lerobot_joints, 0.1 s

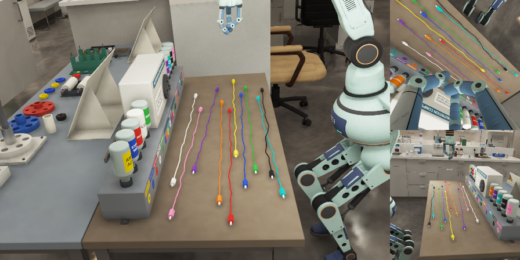R joints 8 8 74 1 88 -98, 461 -57 392, 0 0 -100, 0 100 0, 18, tips 0 -19 147, -10 -6 127, -17 10 146. Torso joints 191. Base. Camera 678 1430 767, -2 -88 -47, -99 7 -9
{"j1.pos": 7.7, "j2.pos": 8.0, "j3.pos": 73.7, "j4.pos": 1.5, "j5.pos": 87.8, "j6.pos": -97.7, "grip.pos": 12, "thumb_x.pos": 0.0, "thumb_y.pos": -19.0, "thumb_z.pos": 146.9, "index_x.pos": -10.2, "index_y.pos": -6.0, "index_z.pos": 127.2, "middle_x.pos": -16.9, "middle_y.pos": 9.7, "middle_z.pos": 146.4, "t1.pos": 191.4, "forward.pos": 0.0, "left.pos": 0.0, "turn_left.pos": 0.0}

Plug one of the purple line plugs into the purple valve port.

{"j1.pos": 7.4, "j2.pos": 8.1, "j3.pos": 73.6, "j4.pos": 1.3, "j5.pos": 87.8, "j6.pos": -97.3, "grip.pos": 13, "thumb_x.pos": 0.0, "thumb_y.pos": -18.9, "thumb_z.pos": 146.9, "index_x.pos": -10.3, "index_y.pos": -6.2, "index_z.pos": 126.9, "middle_x.pos": -17.2, "middle_y.pos": 9.9, "middle_z.pos": 147.0, "t1.pos": 191.4, "forward.pos": 10.2, "left.pos": 24.7, "turn_left.pos": -1.3}
